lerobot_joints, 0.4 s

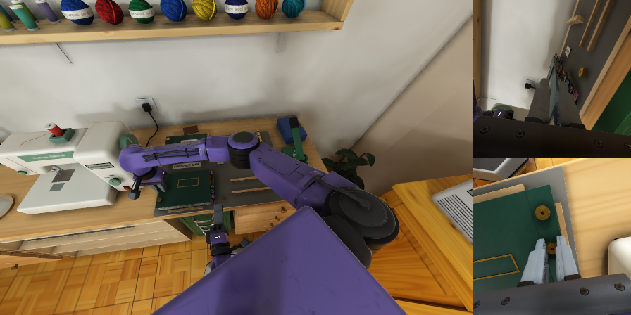R joints 76 -2 92 63 -71 -103 124, 518 82 824, 0 0 -100, 45 89 0, 16. L joints -2 23 101 113 111 -66 -157, 318 -82 827, 91 -41 0, -4 -9 -99, 13. Torso joints 719. Base. Head -31 54. Camera 113 -38 1425, 50 -31 -81, -52 -85 0
{"right_j1.pos": 76.0, "right_j2.pos": -1.8, "right_j3.pos": 91.9, "right_j4.pos": 62.6, "right_j5.pos": -71.0, "right_j6.pos": -103.3, "right_j7.pos": 123.5, "right_grip.pos": 17, "left_j1.pos": -1.5, "left_j2.pos": 22.8, "left_j3.pos": 100.8, "left_j4.pos": 113.1, "left_j5.pos": 110.9, "left_j6.pos": -65.8, "left_j7.pos": -156.7, "left_grip.pos": 14, "t1.pos": 718.5, "forward.pos": 0.0, "left.pos": 0.0, "turn_left.pos": 0.0, "pan.pos": -31.3, "tilt.pos": 53.8}

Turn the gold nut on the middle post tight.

{"right_j1.pos": 76.2, "right_j2.pos": -1.8, "right_j3.pos": 91.8, "right_j4.pos": 62.7, "right_j5.pos": -70.8, "right_j6.pos": -103.3, "right_j7.pos": 127.6, "right_grip.pos": 33, "left_j1.pos": -1.5, "left_j2.pos": 22.8, "left_j3.pos": 100.8, "left_j4.pos": 113.1, "left_j5.pos": 110.9, "left_j6.pos": -65.8, "left_j7.pos": -156.7, "left_grip.pos": 14, "t1.pos": 718.3, "forward.pos": 0.0, "left.pos": 0.0, "turn_left.pos": 0.0, "pan.pos": -31.2, "tilt.pos": 53.8}
